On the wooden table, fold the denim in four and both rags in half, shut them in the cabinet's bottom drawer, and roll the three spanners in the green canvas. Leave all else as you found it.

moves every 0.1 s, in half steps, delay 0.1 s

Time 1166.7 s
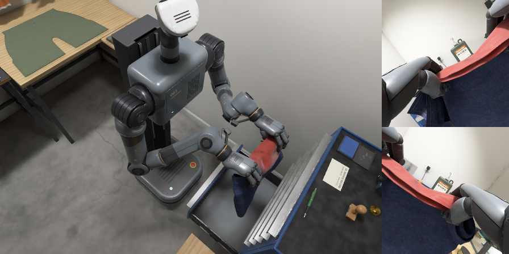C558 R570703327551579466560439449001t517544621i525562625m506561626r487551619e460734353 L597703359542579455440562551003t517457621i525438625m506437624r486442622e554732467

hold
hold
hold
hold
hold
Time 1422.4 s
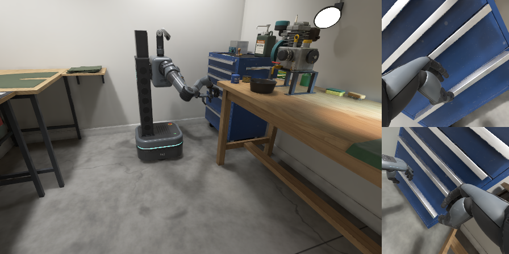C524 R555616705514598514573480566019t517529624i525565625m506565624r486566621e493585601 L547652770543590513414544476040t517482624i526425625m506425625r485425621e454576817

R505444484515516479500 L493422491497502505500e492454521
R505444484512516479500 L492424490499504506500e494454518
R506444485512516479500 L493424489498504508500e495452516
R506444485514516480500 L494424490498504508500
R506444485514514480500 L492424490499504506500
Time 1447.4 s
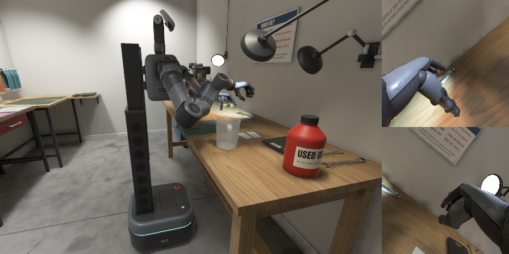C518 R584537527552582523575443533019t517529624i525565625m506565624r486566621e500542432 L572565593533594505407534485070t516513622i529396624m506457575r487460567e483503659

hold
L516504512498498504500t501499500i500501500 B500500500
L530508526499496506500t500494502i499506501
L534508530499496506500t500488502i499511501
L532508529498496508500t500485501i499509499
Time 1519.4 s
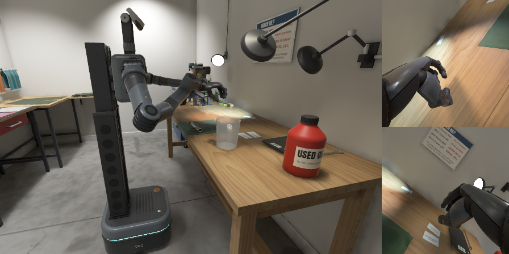C518 R543537518552582523575443534019t517529624i525565625m506565624r486566621e459542423 L523574644500600499401500514014t517475608i526433609m506456575r487460567e410516655

L509500545
hold
hold
hold
hold
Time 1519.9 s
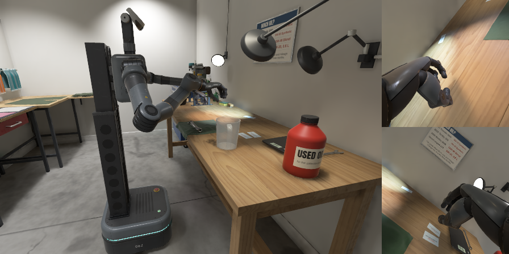C518 R543537518552582523575443534019t517529624i525565625m506565624r486566621e459542423 L525574652500600499402500519014t517475608i526433609m506456575r487460567e413515655

hold
L499502502
hold
L499500502
hold
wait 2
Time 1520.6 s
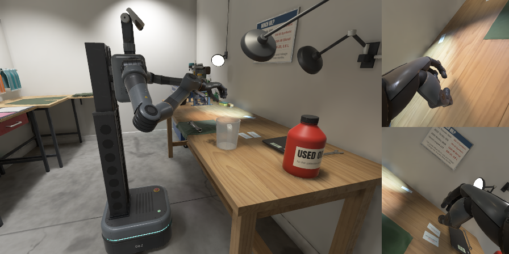C518 R543537518552582523575443534019t517529624i525565625m506565624r486566621e459542423 L525575652500600500402500519014t517475608i526433609m506456575r487460567e412516655

B500500498
B501500491
B502500480
R501500498 L501500498 B504500468
L504500497 B505500458
R502502496 L504500497502502501500 B505500450
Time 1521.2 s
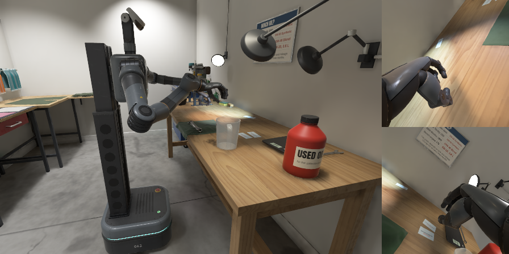C518 R543537507554582519577443527019t517529624i525565625m506565624r486566621e452542419 L536575642500600499404500527014t517475608i526433609m506456575r487460567e425516654

L502500496 B506500443
B507500436
R499498497 B508499430
B508499425
B509499422
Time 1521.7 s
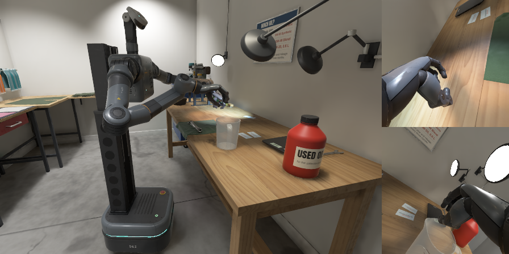C518 R539537477557582507581443510019t517529624i525565625m506565624r486566621e434542413 L562575611500600500412500548014t517475608i526433609m506456575r487460567e452516648

L501498498 B509499421
B509499419
B509499419
B508499422
B508499426
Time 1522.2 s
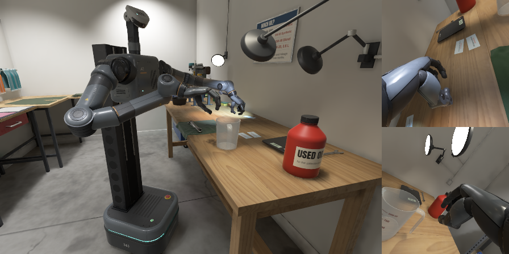C518 R523537440556582490581443485019t517529624i525565625m506565624r486566621e404542409 L585575561500600500430500572014t517475608i526433609m506456575r487460567e491516629

B508499431
R499500502 B507499437
L499500502 B506499445
B505499452
B504500461
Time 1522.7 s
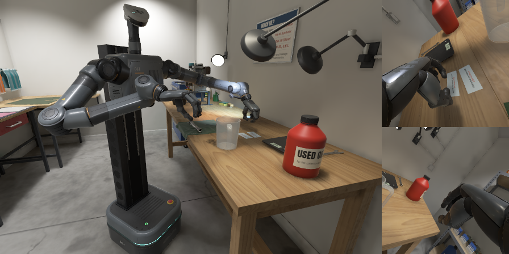C518 R503537414552582477575443466019t517529624i525565625m506565624r486566621e378542414 L592575516500600500450500586014t517475608i526433609m506456575r487460567e518516604

B503500471
R501500503 L501500503 B503500481
L500500504 B502500491
R504498502 L500500504 B504500498
B513500501
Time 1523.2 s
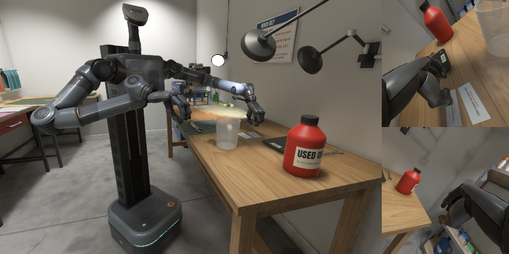C518 R495537407550582472572443460019t517529624i525565625m506565624r486566621e369542417 L592575502500600500457500590014t517475608i526433609m506456575r487460567e527516593

B526500501
B538500501
B547500501
B555500501
B561500501
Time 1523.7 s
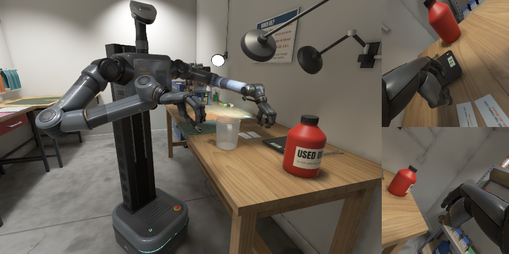C518 R510537395550582472572443460019t517529624i525565625m506565624r486566621e382542407 L606575490500600500457500590014t517475608i526433609m506456575r487460567e539515584

B564500501
R501502498 B564500501
B562500501
B558500501
B552500500
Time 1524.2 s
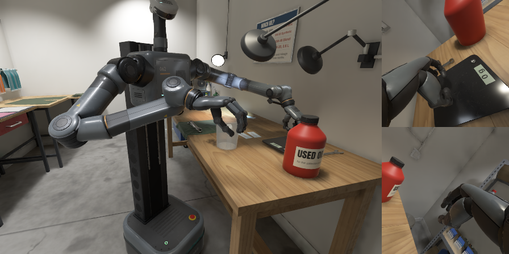C518 R539537372550582472572443460019t517529624i525565625m506565624r486566621e413542382 L636575467500600500457500590014t517475608i526433609m506456575r487460567e570515558

L499498502 B542500500
B532500500
B520500500
hold
hold
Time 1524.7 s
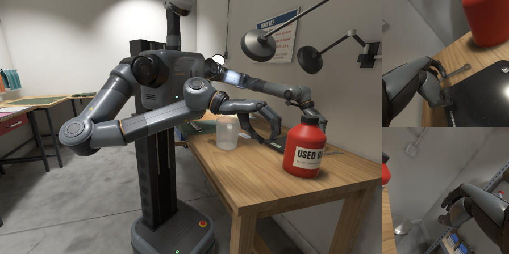C518 R551538362550582473572443461019t517529624i525565625m506565624r486566621e425542372 L648575458500600501456499590014t517475608i526433609m506456575r487460567e582516549

hold
hold
hold
hold
hold
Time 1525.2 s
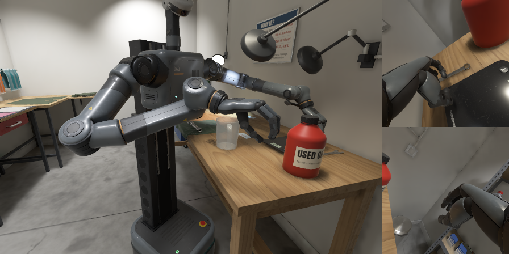C518 R551537363550582472572443461019t517529624i525565625m506565624r486566621e425542373 L647575458500600500456500590014t517475608i526433609m506456575r487460567e581515549

hold
hold
hold
L511508487500502500500
L520514478500504500500
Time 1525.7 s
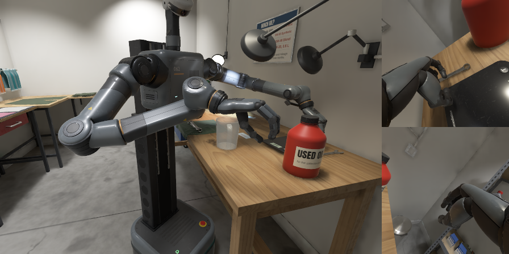C518 R550537363550582472572443461019t517529624i525565625m506565624r486566621e425542373 L647575458500600500457500590014t517475608i526433609m506456575r487460567e582515549

L523518471500504500500
L523518471500504500500
L522516473500506500500
L523516476
L523518476500504500500
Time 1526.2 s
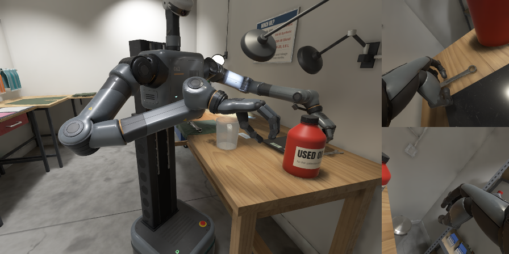C518 R550537363550582472572443461019t517529624i525565625m506565624r486566621e425542373 L653579450499600500461499592014t517475608i526433609m506456575r487460567e585521539

L524516474499504497500
L522516473499504497500
L521516475500504500500
L514510485
hold
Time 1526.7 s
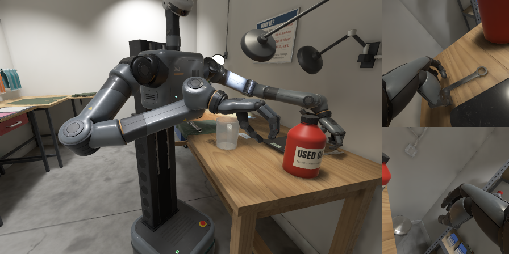C518 R550537363550582472572443461019t517529624i525565625m506565624r486566621e425542373 L659584444500600500465500594014t517475608i526433609m506456575r487460567e588525528

hold
hold
hold
L500512500
L500524500500502500500
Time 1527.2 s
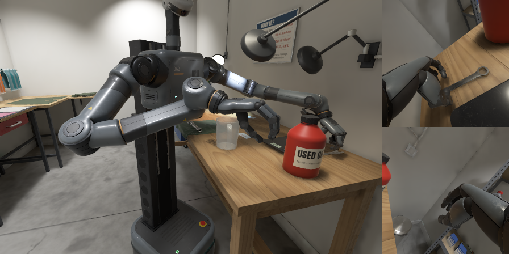C518 R550537363550582472572443461019t517529624i525565625m506565624r486566621e425542373 L660585444500600500464500593014t517475608i526433609m506456575r487460567e588525527

L500518500
hold
hold
hold
hold
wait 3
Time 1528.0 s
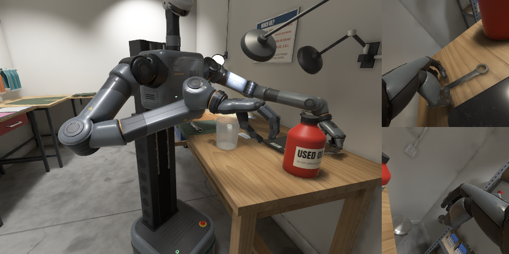C518 R550537363550582472572443461019t517529624i525565625m506565624r486566621e425542373 L660587444500600500465500594014t517475608i526433609m506456575r487460567e588526526

hold
L498504499
L498508499
L499510502
L499508502
L500508500
L500510500
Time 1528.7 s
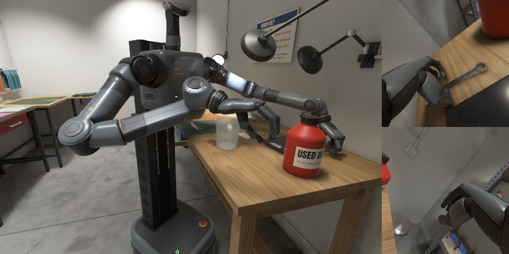C518 R550537363550582472572443461019t517529624i525565625m506565624r486566621e425542373 L659589444500600500465500594014t517475608i526433609m506456575r487460567e588527526

L500508500
L500508500
L500508500499498497500
L498508499
L500508500500500500500
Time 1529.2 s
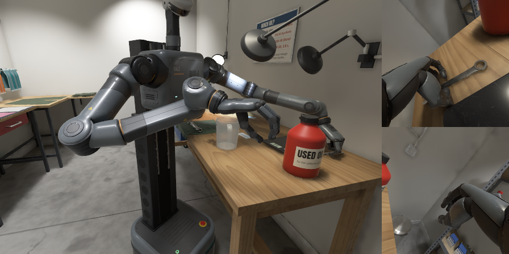C518 R550537363550582472572443461019t517529624i525565625m506565624r486566621e425542373 L660592444500600500465500594014t517475608i526433609m506456575r487460567e588528526

L500510500
L500510500
hold
L500500500
hold
